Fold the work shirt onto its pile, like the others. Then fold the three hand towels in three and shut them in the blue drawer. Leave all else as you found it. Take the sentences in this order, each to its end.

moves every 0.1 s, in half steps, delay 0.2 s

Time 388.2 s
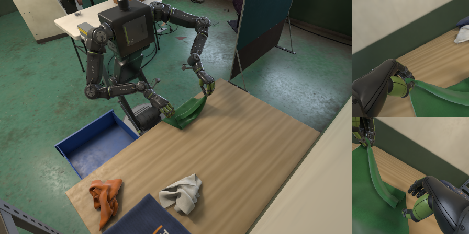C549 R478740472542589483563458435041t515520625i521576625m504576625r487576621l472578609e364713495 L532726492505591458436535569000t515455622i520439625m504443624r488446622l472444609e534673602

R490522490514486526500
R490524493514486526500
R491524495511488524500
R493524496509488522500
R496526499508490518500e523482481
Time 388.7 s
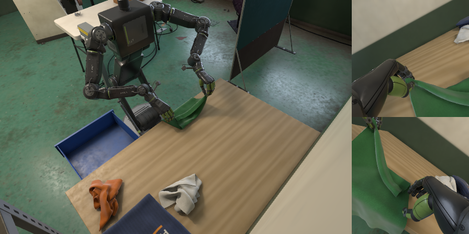C549 R475747470523597498577481439039t515520624i521574625m504574625r487575621l472577609e367706486 L533726492505591458436535569000t515455622i520439625m504443624r488446622l472444609e534673602

R499526499506492517500
R499522499505494513500
R499514499503496508500
R497508500502498504500
hold
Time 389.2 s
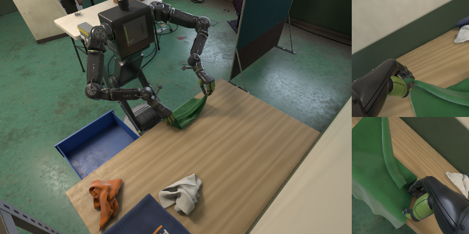C549 R474755469507600505583497444040t515520624i521574625m504574625r487575621l472577609e372702482 L533726492505591458436535569000t515455622i520439625m504443624r488446622l472444609e535673602

hold
hold
R499498501
hold
R499500501t500499500
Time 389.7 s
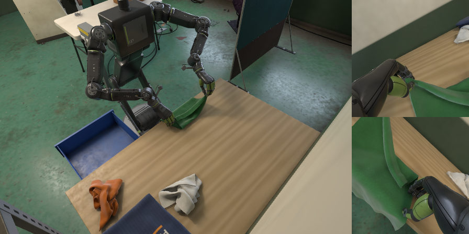C549 R474755469506600505583498445040t515520624i521574625m504574625r487575621l472577609e373702482 L533726492505591458436535569000t515455622i520439625m504443624r488446622l472444609e535673602

R499502501
R499504501
R499506501
hold
R497506503m500501501
